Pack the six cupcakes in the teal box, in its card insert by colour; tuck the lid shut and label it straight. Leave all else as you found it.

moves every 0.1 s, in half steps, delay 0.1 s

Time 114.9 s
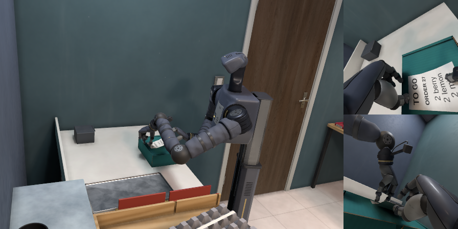C521 R511702683412541476456410505007t515531625i516562626m506543574r490540566l478539559e590697771 L483708673500600500572500431017t515476625i515431625m506457574r490460566l479461560e527673581

hold
L500500500
L506490501
L515478506
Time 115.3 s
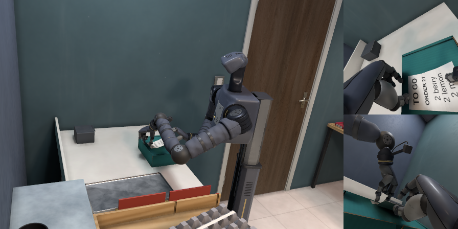C521 R511702683412541476456410505007t515531625i516562626m506543574r490540566l478539559e590697771 L483708673500600500572500431017t515476624i515431625m506457574r490460566l479461560e527673581

L531476510
L545486511500498500500
L548498512
L547506512
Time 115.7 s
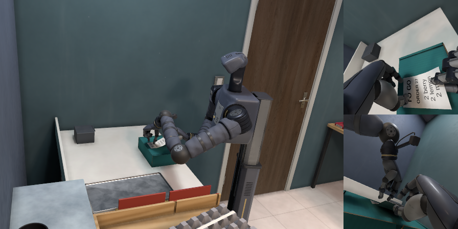C521 R511702684412542476456410505007t515531625i516562626m506543574r490540566l478539559e590697771 L490704675499600500573501432017t515476624i515431625m506457574r490460566l479461560e527673581

L533512508
L515518506
L507522504
L504522501
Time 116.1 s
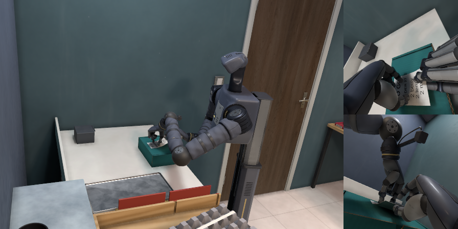C521 R511702684412542476456410505007t515531625i516562626m506543574r490540566l478539559e590697771 L496707677500600500573501432017t515476624i515431625m506457574r490460566l479461560e528676582

R505500503 L500514500
R513498505 Li500499500
R516498508
R518500511 Lt500500501
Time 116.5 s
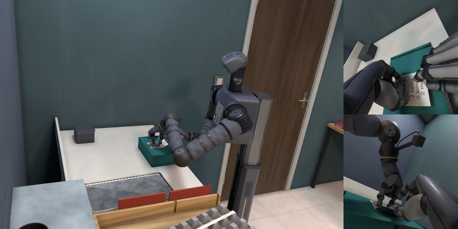C521 R513702684412541476456410505007t515531625i516562626m506543574r490540566l478539559e590697771 L496708677499600501573501432017t515476624i515432625m506457574r490460566l479461560e529677582

R513498507
Li500498501
hold
R498502500 L500510498
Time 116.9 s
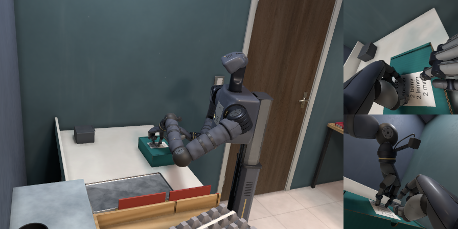C521 R515702685412541476456410505007t515531625i516562626m506543574r490540566l478539559e592695773 L497708677499600501573501432016t515475625i515431625m506457574r490460566l479461560e529677582

hold
hold
hold
Li499498500
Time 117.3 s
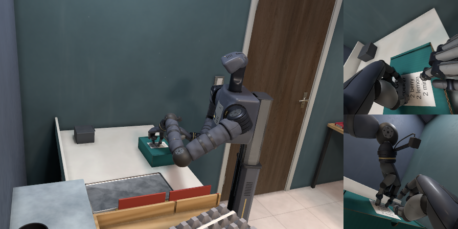C521 R515702685412541476456410505007t515531625i516562626m506543574r490540566l478539559e592695773 L497708677499600501573501432016t515475625i515431625m506457574r490460566l479461560e529677582

R498500501
hold
hold
L498500500500500500500
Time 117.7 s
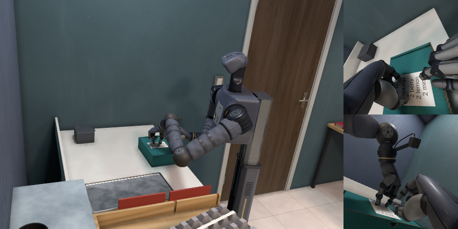C521 R515702686412541476456410505007t515531625i516562626m506543574r490540566l478539559e592695773 L497708677499600501573501432016t515475625i515431625m506457574r490460566l479461560e529677582

Lt500502500
hold
Li500500501
Lt500500499
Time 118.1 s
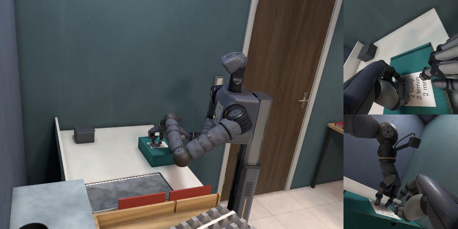C521 R515702686412542476456410505007t515531625i516562626m506543574r490540566l478539559e592695773 L496708677499600501573501432018t515476625i515430625m506457574r490460566l479461560e529677582

R509498504498502501500 Lt500501500i500498500
R522496512495502503500 L500502500
R526502529486508507500 L500496500i500498499
R515516553470516513500 L502484500499498498500i500498500
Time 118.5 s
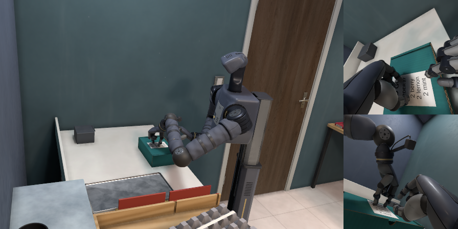C521 R517701687412540476457410507007t515531625i516562626m506543574r490540566l478539559e593694774 L496708677499600501573501432019t515477624i515430626m506457574r490460566l479461560e529677582

R504524571463518517500 L505476503499486498500
R497526584465518514500 L513478507500468500500i500501500
R494520589475516502500 L520486509500454502500i500501500
R495506592486512490500 L526494511500450500500
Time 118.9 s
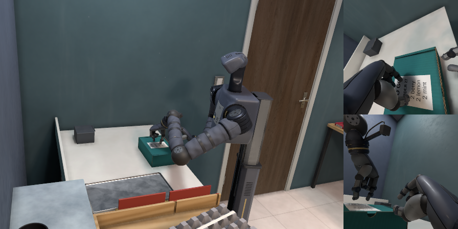C521 R519706704405525480469412535007t515531625i516562626m506543574r490540566l478539559e596692776 L498704678500600500583500445020t515478625i515428625m506457574r490460566l479461560e528677585

R494486579506510483500 L524500510500450500500
R489468551530512481500 L520506511498456500500
R486462521541510484500 L513512507499468498500
R485468500538508489500 L506520501499484498500
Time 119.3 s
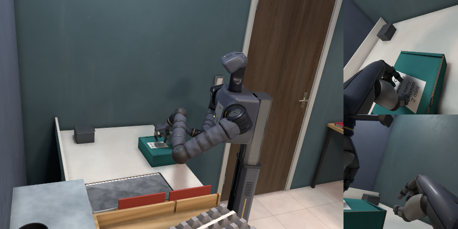C521 R517702719408538491461412529007t515531625i516562626m506543574r490540566l478539559e595679787 L503704680500600500597500476020t515478625i515428625m506457574r490460566l479461560e529681596

R489478493526506496500 L502522499499494498500e501504502
R495490495 L500522500499498498500
R498498500502500500500 L500516500
hold
